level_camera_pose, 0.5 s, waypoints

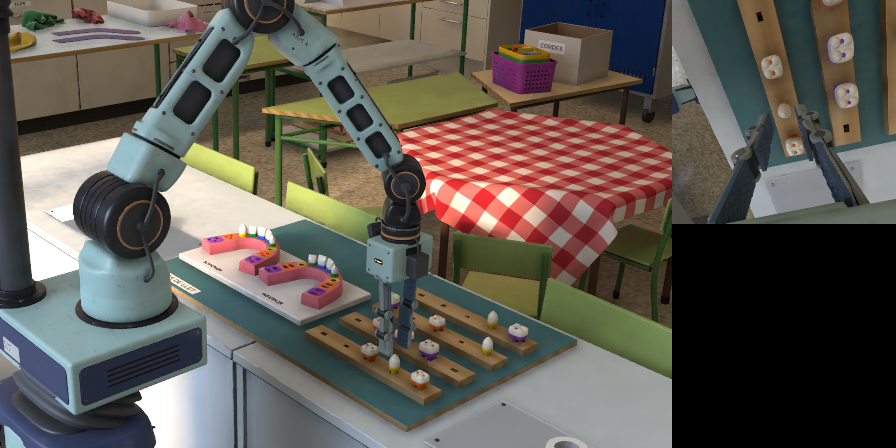R 117 791 1482, 0 100 -1, 74 1 67, 31. Base. Camera 882, 1 37 93, 100 -2 0
R529698620500600499574501567031 B500500500

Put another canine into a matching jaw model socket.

R529704621500600499575501566031
